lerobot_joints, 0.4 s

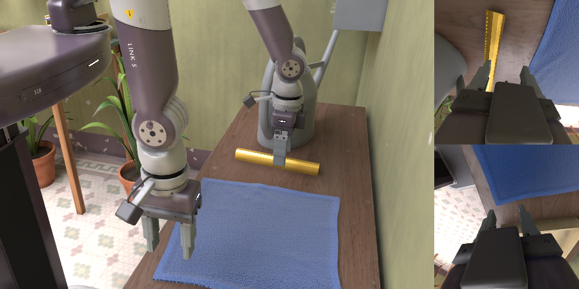R joints -6 43 33 99 2 6 -86, 389 -155 80, -1 0 -100, 100 -1 -1, 51. L joints 5 68 11 72 0 29 -10, 532 228 61, 0 0 -100, -9 -100 0, 66. Torso joints 825. Base. Camera 580 -577 518, -23 85 -48, 97 25 -1
{"right_j1.pos": -5.8, "right_j2.pos": 42.9, "right_j3.pos": 32.6, "right_j4.pos": 99.2, "right_j5.pos": 2.2, "right_j6.pos": 5.7, "right_j7.pos": -86.1, "right_grip.pos": 54, "left_j1.pos": 4.7, "left_j2.pos": 68.0, "left_j3.pos": 11.0, "left_j4.pos": 71.8, "left_j5.pos": -0.1, "left_j6.pos": 29.3, "left_j7.pos": -9.8, "left_grip.pos": 70, "t1.pos": 825.3, "forward.pos": 0.0, "left.pos": 0.0, "turn_left.pos": 0.0}

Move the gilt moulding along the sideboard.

{"right_j1.pos": -5.9, "right_j2.pos": 42.8, "right_j3.pos": 32.7, "right_j4.pos": 99.3, "right_j5.pos": 2.2, "right_j6.pos": 5.7, "right_j7.pos": -86.0, "right_grip.pos": 54, "left_j1.pos": 9.3, "left_j2.pos": 70.3, "left_j3.pos": 9.7, "left_j4.pos": 68.2, "left_j5.pos": 0.0, "left_j6.pos": 31.5, "left_j7.pos": -17.2, "left_grip.pos": 69, "t1.pos": 825.3, "forward.pos": 0.0, "left.pos": 0.0, "turn_left.pos": 0.0}
